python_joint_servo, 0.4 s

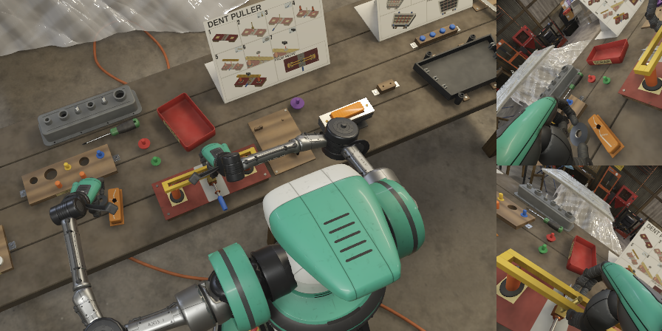R joints 78 8 -78 105 36 -98 87, 442 119 134, 5 8 -100, 100 0 5, 27, tips 17 26 124, 24 68 125, 6 67 125, -10 43 56, -22 41 51. L joints 77 94 -70 100 106 -57 -23, 461 448 161, 1 -2 -100, -90 43 -2, 18, tips 17 -23 107, 18 -69 108, 6 -45 63, -10 -42 56, -22 -42 51. Torso joints 291. Base. Camera -242 297 1519, 42 -18 -89, -41 -91 0
right.servo_j([1.367, 0.148, -1.365, 1.824, 0.631, -1.702, 1.514])
right.gripper.move(0.027)
right.move_thumb(0.017, 0.026, 0.124)
right.move_index(0.024, 0.068, 0.125)
right.move_middle(0.006, 0.067, 0.125)
right.move_ring(-0.010, 0.043, 0.056)
right.move_little(-0.022, 0.041, 0.051)
left.servo_j([1.335, 1.646, -1.214, 1.748, 1.855, -0.989, -0.402])
left.gripper.move(0.018)
left.move_thumb(0.017, -0.023, 0.107)
left.move_index(0.018, -0.069, 0.108)
left.move_middle(0.006, -0.045, 0.063)
left.move_ring(-0.010, -0.042, 0.056)
left.move_little(-0.022, -0.042, 0.051)
torso.move(0.291)
base.move(0.000, 0.000, 0.000)

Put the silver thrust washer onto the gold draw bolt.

right.servo_j([1.349, 0.154, -1.381, 1.823, 0.612, -1.684, 1.520])
right.gripper.move(0.012)
right.move_thumb(0.017, 0.047, 0.118)
right.move_index(0.023, 0.058, 0.122)
right.move_middle(0.006, 0.056, 0.121)
right.move_ring(-0.010, 0.043, 0.055)
left.servo_j([1.335, 1.645, -1.214, 1.746, 1.854, -0.990, -0.401])
left.gripper.move(0.004)
left.move_thumb(0.018, -0.033, 0.103)
left.move_index(0.019, -0.057, 0.103)
left.move_middle(0.006, -0.045, 0.062)
